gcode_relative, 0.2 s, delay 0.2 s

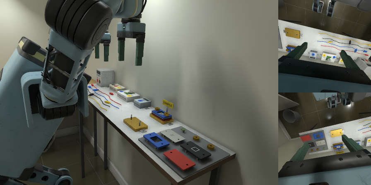R 325 -286 318, 0 0 -100, 0 100 0, 110. L 364 66 282, 0 0 -100, 0 100 0, 110. Base. Camera -11 -863 402, 53 80 -29, 84 -54 5

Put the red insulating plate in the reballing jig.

M100 (base) -1.3 -1.0 -0.1
